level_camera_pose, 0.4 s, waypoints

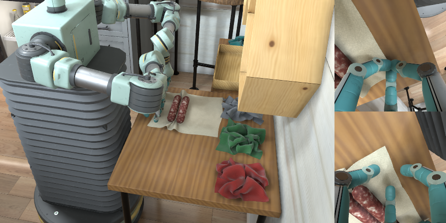R -52 821 1028, 0 100 0, -31 0 95, 38, tips 0 -27 147, 23 14 147, -23 14 147. L -21 821 1190, 0 100 0, -98 0 21, 0, tips 0 7 143, 5 -2 143, -6 -2 143. Base. Camera 846, 0 62 79, 100 0 0
R487705507500600500469500595038t500500500i500500500m500500500 L495705547500600500402500521000t500500500i500500500m500500500 B500500500

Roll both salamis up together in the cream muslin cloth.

R487705507500600500469500595048t500494500i505502500m495502500 L495705547500600500402500521009t500487493i481510485m519509486
